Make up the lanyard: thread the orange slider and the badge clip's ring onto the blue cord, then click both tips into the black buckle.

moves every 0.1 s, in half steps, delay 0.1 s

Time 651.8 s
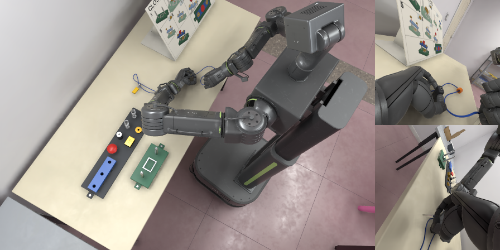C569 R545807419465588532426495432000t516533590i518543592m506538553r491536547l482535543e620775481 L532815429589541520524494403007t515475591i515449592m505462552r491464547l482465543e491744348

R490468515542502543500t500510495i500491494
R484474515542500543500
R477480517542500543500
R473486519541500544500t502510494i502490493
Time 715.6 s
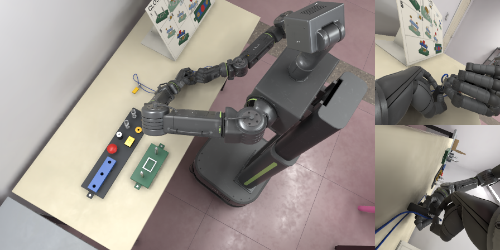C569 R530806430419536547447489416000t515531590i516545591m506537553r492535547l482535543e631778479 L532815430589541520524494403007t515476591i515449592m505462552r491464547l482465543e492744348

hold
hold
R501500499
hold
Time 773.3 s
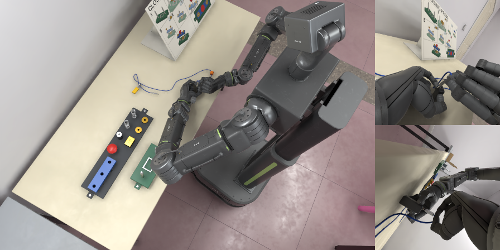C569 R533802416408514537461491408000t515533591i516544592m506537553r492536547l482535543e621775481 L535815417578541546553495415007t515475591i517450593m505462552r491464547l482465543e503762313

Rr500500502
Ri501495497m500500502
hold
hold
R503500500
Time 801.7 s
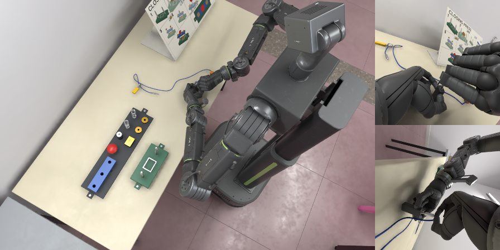C569 R533802416417547531461491408000t514533591i516544592m505537555r491535549l482535544e615766486 L535815417553541574583494444007t515475591i515450593m505462552r491464547l482465543e528780299

Rt501505497
Ri501494496
hold
Rm500501499r500501499l500500499
hold
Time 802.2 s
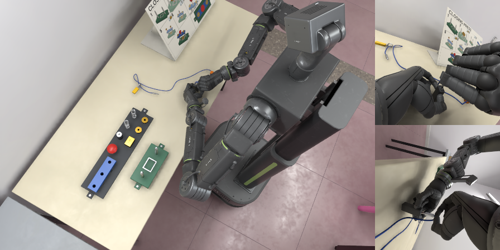C569 R533802416417547531461491408000t514533591i516544592m505537555r491535548l482535544e615766486 L535815417553541574583494444007t515475591i515450593m505462552r491464547l482465543e528780299

hold
Rt501506497m500500499
hold
Rr500500499
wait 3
Ri502493496
hold
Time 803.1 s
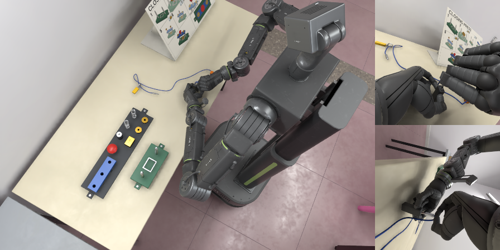C569 R533802416417547531461491408000t514533591i516544592m505538553r492536547l482535543e615766486 L535815417553541574583494444007t515475591i515450593m505462552r491464547l482465543e528780299

hold
Rt500507497i497495497
hold
Rt500506497i497496497
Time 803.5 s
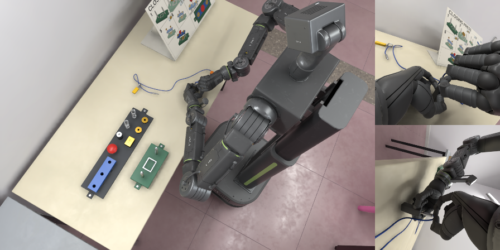C569 R533802416417547531461491408000t514533591i518543592m505538553r492536547l482535543e615766486 L535815417553541574583494444007t515475591i516450593m505462552r491464547l482465543e528780299

Rt501504498i499496498
Rt501503499i499497498m500500501r500500501l501500501
Rm500499502r500499502l501500502
Rm500499503r500499503
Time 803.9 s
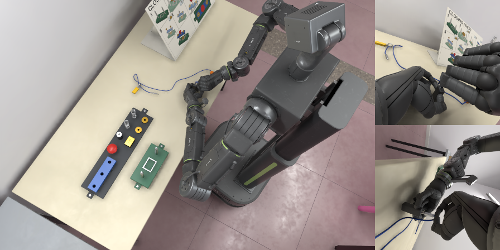C569 R533803416417547531461491408000t513533591i516544592m505537554r492536548l482534544e615766486 L535815417553541574583494444007t515475591i515450593m505462552r491464547l482465543e528780299

Rt502503498l500499502
hold
Rt502504498i501496497
hold
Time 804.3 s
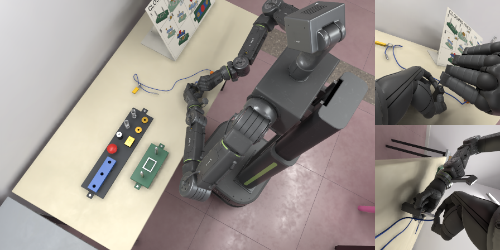C569 R533802416417547531461491408000t513533591i516543592m505537556r492535550l482534546e615766486 L535815417553541574583494444007t515475591i516450593m505462552r491464547l482465543e528780299

hold
Rl500500499
Rr500500499
hold
Ri501495497l501501500
Rm500500499
Rt502505498l500501500
Rl500500499
Rr500501499
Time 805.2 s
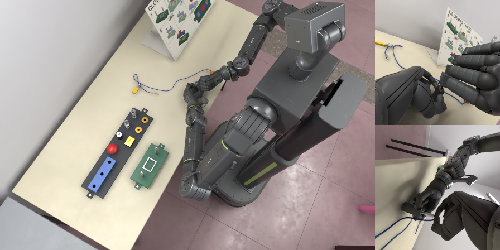C569 R533802416417547531461491408000t513533590i516543592m505537555r492535550l482534545e615766486 L535815417553541574583494444007t515475591i516450593m505462552r491464547l482465543e528780299

Rm500501499
hold
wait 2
Ri501494497r500500499
Rm500500499l500501499
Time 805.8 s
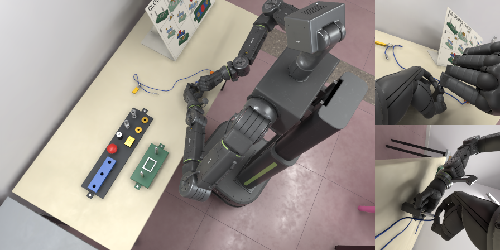C569 R533802416417547531461491408000t513533590i516543592m505538554r492536549l482534544e615766486 L535815417553541574583494444007t515475591i516450593m505462552r491464547l482465543e528780299

hold
Ri500495497
Rt501506497
Rt501505498
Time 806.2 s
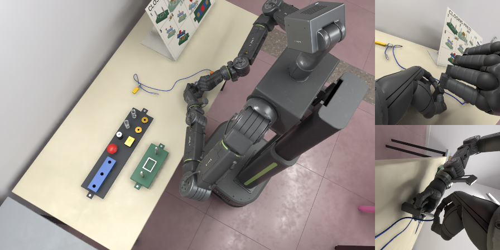C569 R533802416417547531461491408000t513533591i516543592m505538553r492536548l482535543e615766486 L535815417553541574583494444007t515475591i516450593m505462552r491464547l482465543e528780299

Rt501503499i500497498m500500501l500499501
Rm500499502r500500501
Rr500499502l501499502
Rt502504498m500500502
hold
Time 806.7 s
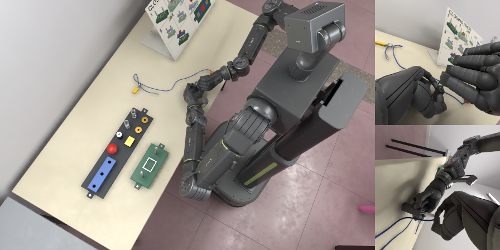C569 R533802416417547531461491408000t513533591i516543592m505537555r492535550l482534545e615766486 L535815417553541574583494444007t515475591i516450593m505462552r491464547l482465543e528780299

Ri501496497
hold
hold
hold
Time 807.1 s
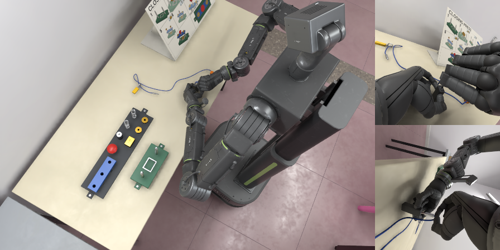C569 R533802416417547531461491408000t513533590i516544592m505537556r492535550l482534545e615766486 L535815417553541574583494444007t515475591i516450593m505462552r491464547l482465543e528780299

hold
hold
Ri501495497m500500499
Rr500501499l500500499
Rt502505498
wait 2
Rl500501500
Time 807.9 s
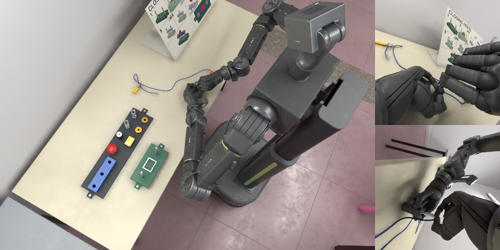C569 R533802416417547531461491408000t514533590i516544592m505537555r492536549l482534544e615766486 L535815417553541574583494444007t515475591i516450593m505462552r491464547l482465543e528780299

Rm500500499
hold
Rr499500499l500500499
Ri501494497
hold
Ri500495497m500500499
hold
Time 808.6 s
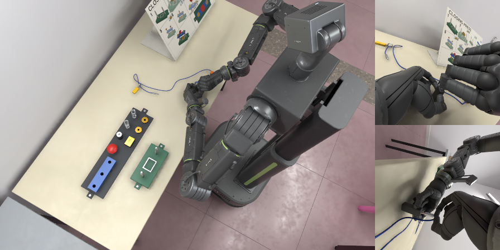C569 R533802416417547531461491408000t514533591i518543592m505537554r491536548l482535544e615765486 L535815417553541574583494444007t515475591i516450593m505462552r491464547l482465543e528780299

Rt501504498i499496497
Rt502503499i501496498m500500502r500500501l501500501
Rr500499502l501499502
Rm500500503
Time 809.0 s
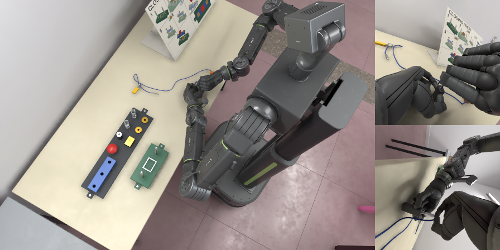C569 R533802416417547531461491408000t513533591i516543592m505537554r491535549l482534544e615766486 L535815417553541574583494444007t515475591i516450593m505462552r491464547l482465543e528780299

hold
Rt501504498
hold
R501500501
hold
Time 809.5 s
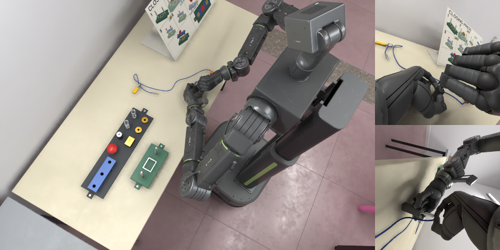C569 R533802416417547531461491408000t514533591i517543592m505537557r491535550l482534545e615766486 L535815417553541574583494444007t515475591i516450593m505462552r491464547l482465543e528780299

R503502503
R503502503
hold
R501502501
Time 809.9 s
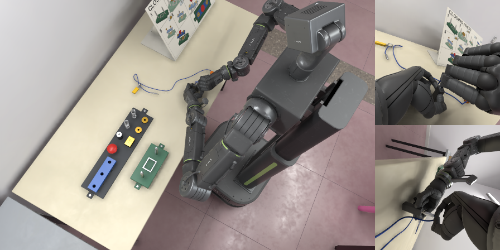C569 R533803416417547531461491408000t513533591i517543592m505537557r491535550l482534545e615765487 L535815417553541574583494444007t515475591i516450593m505462552r491464547l482465543e528780299

R501504501i500495497
Rt502505498m500500499r500501499l500501499
R501504499t502506497m500500498
R501504499i501494496r500501498
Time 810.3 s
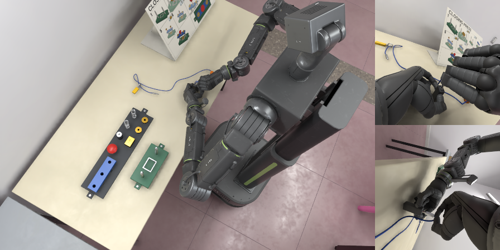C569 R533803417417547531461491408000t513533591i516543592m505537556r491535550l482534545e616766486 L535815417553541574583494444007t515475591i516450593m505462552r491464547l482465543e528780299

Rm500500498l500501499
Rm500500498r500501498l500501498
hold
hold
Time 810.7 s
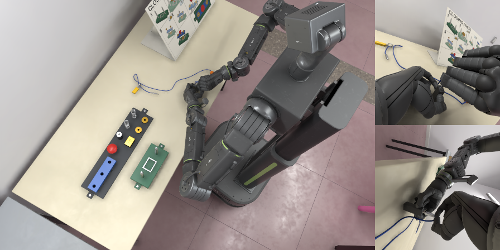C569 R533803417417547531461491408000t513533590i516543592m506538553r491536547l481535543e616766486 L535815417553541574583494444007t515475591i516450593m505462552r491464547l482465543e528780299

Rm500501499
hold
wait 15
R500502500498500496500t503509495i502491494
R500502500497500492500t503510494i502490493
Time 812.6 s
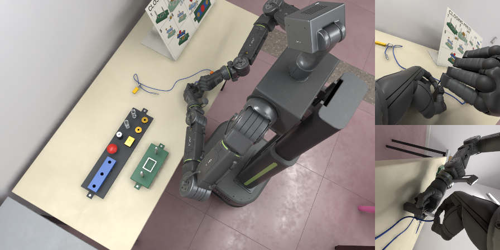C569 R533803417417547531461491408000t513533590i516543592m506538552r491536547l481535543e616766486 L535815417553541574583494444007t515475591i516450593m505462552r491464547l482465543e528780299

R500504500497498489500 Lt502482490i503518488
R500504500497498489500 Lt501486493i502513492
R501504501495498488500 Lt501489495i502511494
R501506501495500488500
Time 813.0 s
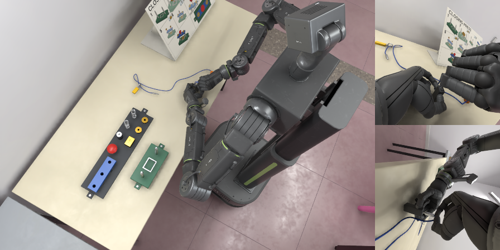C569 R533803417420552529461491408000t514534590i516543592m506538552r491536547l481535543e614764487 L535815417553541574583494444007t515475591i516450593m505462552r491464547l482465543e528780299

R501506501495500488500
R500506500495500488500 Lt501487494i500513492
Lt501485493i500514491
Lt501486494i501514492
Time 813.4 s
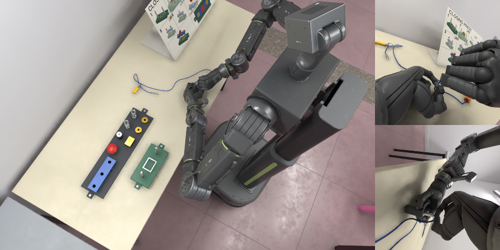C569 R533804416423558527461491408000t514534590i516543591m506538552r491536547l481535543e612761488 L535815417553541574583494444007t515475591i517450593m505462552r491464547l482465543e528780299

Lt502485492i503515491
Lt502483491i503516489
Lt503481490i504518488
Lt502482491i503517489
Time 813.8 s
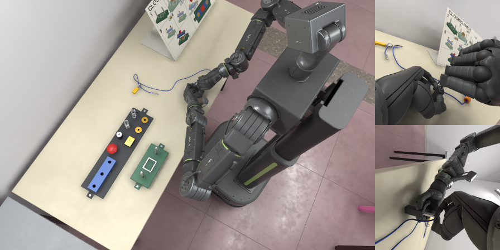C569 R533804416425560527461491408000t514534590i516543591m506538552r491536547l481535543e612760488 L535815417553541574583494444007t514475591i515450593m505462552r491464547l482465543e528780299

Lt501487494i501512493
Li502513493
R501508501 Lt502484492i503515490
R500508503 Lt503482491i504517489
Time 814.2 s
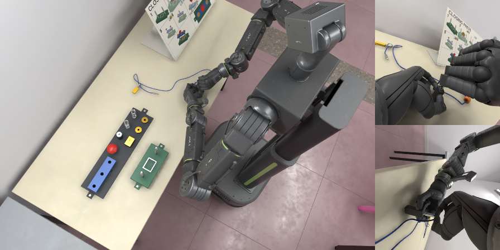C569 R533804416425560527461491408000t514534590i516543591m506538552r491536547l481535543e612760488 L535815417553541574583494444007t514475591i515450593m505462552r491464547l482465543e528780299

R500510503 Lt503480489i504518487
Lt501485493i502515491
R500512503 Lt502484492
R500512503 Lt502482491i503517489
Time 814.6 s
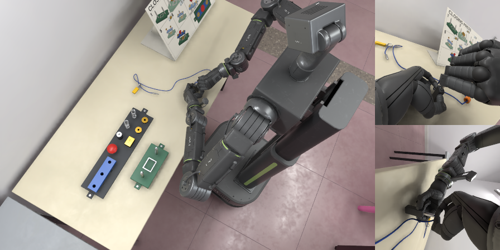C569 R533804417425560527461491408000t514534590i516544591m506538552r491536547l481535543e612760488 L535815417553541574583494444007t515475591i516450593m505462552r491464547l482465543e528780299

R500512503 Lt501487494i501513492
Lt501490495i501510494
hold
Lt501487494i497511493
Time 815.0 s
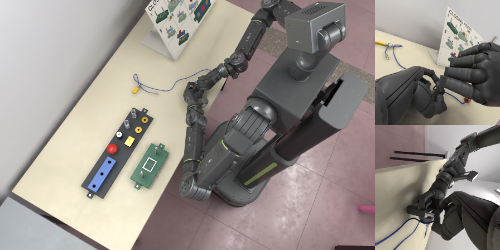C569 R533805417425560526461491408000t514534590i516544591m506538552r491536547l481535543e612761488 L535815417553541574583494444007t515475591i518450593m505462552r491464547l482465543e528780299

R500506500 Lt501489495
R500506500500500500500 Li500510494
hold
hold
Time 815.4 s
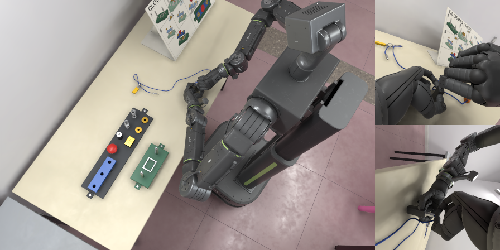C569 R533805417425560526461491408000t514534590i516544591m506538552r491536547l481535543e612761488 L535815417553541574583494444007t514475591i517450593m505462552r491464547l482465543e528780299

R501502501 Lt502487494i501513492
R501496501 Lt502485493i502515491
R500492500 Lt502483492i502516490
R500490500 Lt502481490i504518488
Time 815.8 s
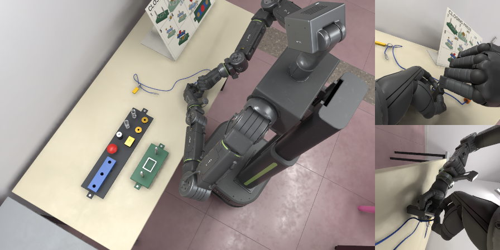C569 R533805417425560526461491408000t514534590i516544591m506538552r491536547l481535543e612761488 L535815417553541574583494444007t514476591i515450593m505462552r491464547l482465543e528780299

R501490499t502507497i501492496 Lt502479489i504519487
Rt502508496i501491495
Rt502509495i501491494
Rt502511494i501490493
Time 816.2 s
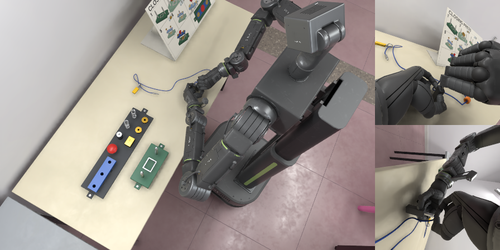C569 R533804417425560526461491408000t514533591i517543592m506538552r491536547l481535543e612760489 L535815417553541574583494444007t515475591i516450593m505462552r491464547l482465543e528780299

Ri501490493
hold
hold
hold
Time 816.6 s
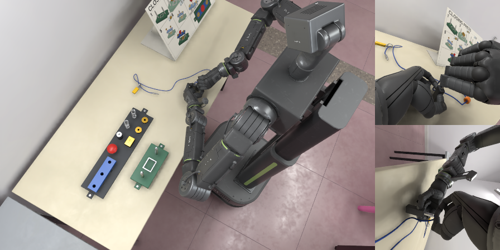C569 R533804417425560526461491408000t514534591i516543592m506538552r491536547l481535543e612760489 L535815417553541574583494444007t515475591i516450593m505462552r491464547l482465543e528780299

hold
hold
hold
hold
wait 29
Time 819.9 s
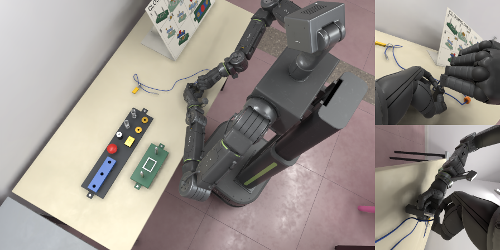C569 R533804417425560526461491408000t514534591i516543592m506538552r491536547l481535543e612760489 L535815417553541574583494444007t515475591i516450593m505462552r491464547l482465543e528780299

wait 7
R501498499
hold
hold
R503498500
hold
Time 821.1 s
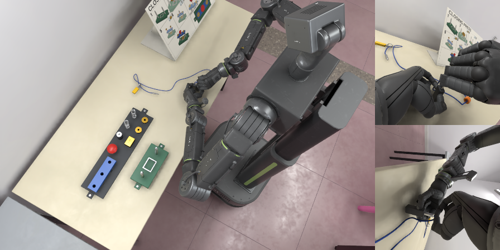C569 R533804417425560526461491408000t514534591i516543593m506538552r491536547l481535543e612760488 L535815417553541574583494444007t515475591i516450593m505462552r491464547l482465543e528780299

Rt502505496i501496495m500499502r500499501l500500501
Rt501494500i499507498m500500505r500499503l501498504 L503502500
Rt500486500i497515499m500498507r500497506l501497505
Rt500484501i497516500m500500506r500498506l501498505
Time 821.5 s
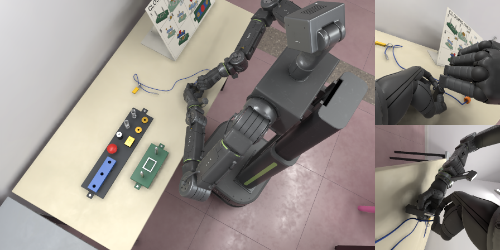C569 R533804417424560526461491408002t514529590i516550591m506537557r492535550l482533546e612760489 L535815417553541574583494444007t515475591i516450593m505462552r491464547l482465543e528780299

Rt500489500m500500505 Lt502481490i503518488
Rt500496500i500504500m500500503r500500503l500500502 Lt503480489i504519487
hold
Rl500500501
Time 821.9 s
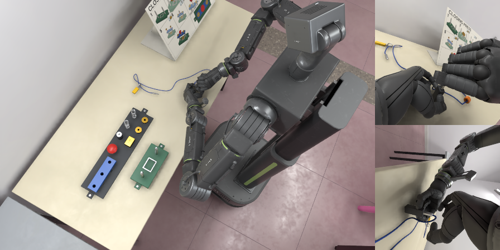C569 R533804417425560526461491408017t514519591i514560591m506537562r492534555l482533549e612760489 L535815417553541574583494444007t515475591i515450593m505462552r491464547l482465543e528780299

hold
R504498498
R511486497
R519472493
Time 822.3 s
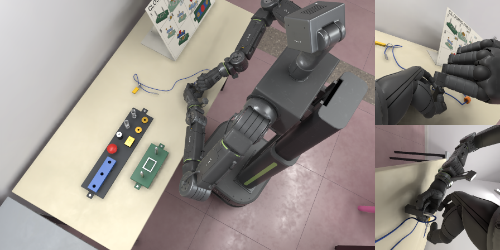C569 R533803417425560526461491408017t514519591i514560591m506537562r492534555l482533550e612760489 L535815417553541574583495444007t515475591i515450593m505462552r491464547l482465543e528780299

R527458497496504496500
R531454501490508494500
R524466503491508495500 Le486492504
R514482502 Le472486507
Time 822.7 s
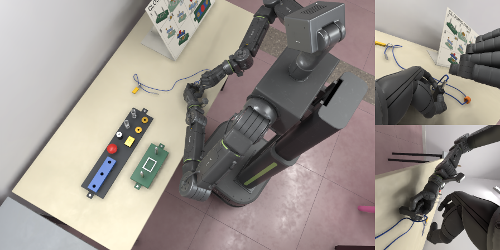C569 R537797417427563526458489410017t514519591i514560591m506537562r492534555l482533550e613758490 L535815417553541574583495444007t515475591i515450593m505462552r491464547l482465543e528780299

Le462478509
Le458474514
R502498504497504497500 L503496500497500500500e453470517
R502496515487512491500 L503484500489498503500e443462522
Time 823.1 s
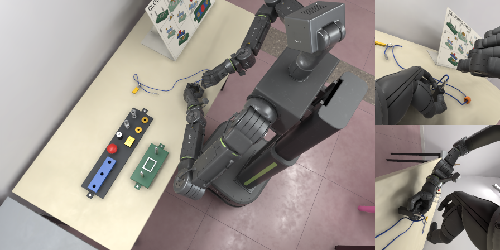C569 R538796417428564527457488411017t514519591i514560591m506537562r492534555l482533550e615757491 L535815417553541574583495444007t515475591i515450593m505462552r491464547l482465543e523777300

R504494528476522484500 L500476500478496510500e435456528
R502494537471528482500 L496476502464492516500t501481489i504518488e433454539
R501494541469530481500 L493484502453490520500t501479488i504519487e439464553
R501496544468530479500 L493490502446488522500e448476564
